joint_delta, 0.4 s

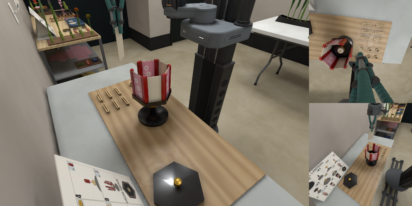R joints 36 -58 28 67 -30 98 -55, 574 73 404, 6 3 -100, 74 -67 2, 6. Torso joints 846. Base. Camera 809 722 594, -39 -67 -63, -85 53 -3

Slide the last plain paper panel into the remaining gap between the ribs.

R499422493518510484665494 T499
